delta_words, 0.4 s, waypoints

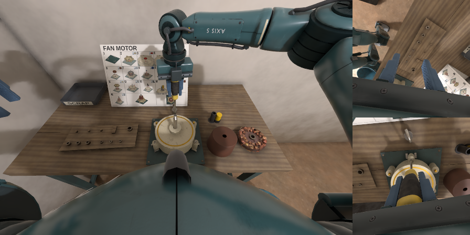R -6 301 379, 0 100 0, 99 0 16, 29. L -388 196 205, 0 100 0, -34 0 94, 44. Base. Head 0 50. Camera 492, 0 77 64, 100 0 0

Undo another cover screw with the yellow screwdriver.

R up 4 away 1 cw 18 close 29 L away 1 B500500500
